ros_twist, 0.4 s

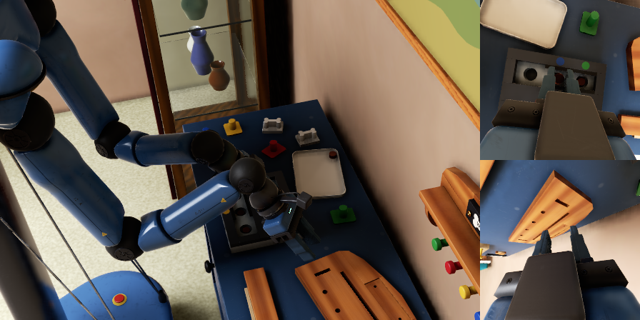R 593 -347 108, 50 -29 -82, 50 87 0, 37. L 563 -116 75, 63 -1 -78, -1 -100 0, 20. Base. Camera 336 -1272 1198, 10 75 -65, 98 -20 -8

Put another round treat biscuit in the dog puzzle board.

right_twist: {linear: {x: 0.000, y: 0.000, z: 0.000}, angular: {x: 0.00, y: 0.00, z: 0.00}}
right_gripper: {position: 0.037}
left_twist: {linear: {x: 0.005, y: 0.000, z: -0.032}, angular: {x: 0.00, y: 0.00, z: 0.02}}
left_gripper: {position: 0.018}
cmd_vel: {linear: {x: 0.000, y: 0.000}, angular: {z: 0.000}}
